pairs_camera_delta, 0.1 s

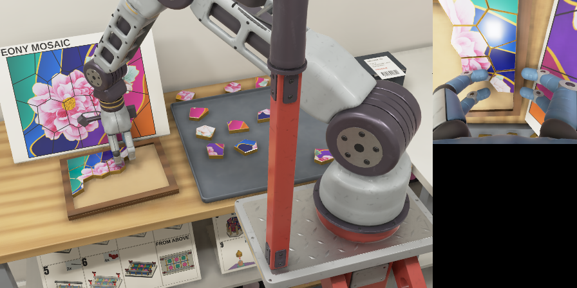R -247 20 1386, 4 76 64, -32 -60 73, 51, tips 18 -33 132, 18 34 134, -18 34 133, -18 -34 133. Base. Camera 903, -4 -78 -63

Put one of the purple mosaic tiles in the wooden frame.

position x=+1 y=+1 z=+0 rotation rx=+0.1 ry=+0.0 rz=-0.1 grip=+4 thumb thumb_x=-1 thumb_y=-3 thumb_z=+2 index index_x=+0 index_y=+0 index_z=+0 middle middle_x=+0 middle_y=+0 middle_z=+0 ring ring_x=+0 ring_y=+0 ring_z=+0 | base forward=+0 left=+0 turn_left=+0.0
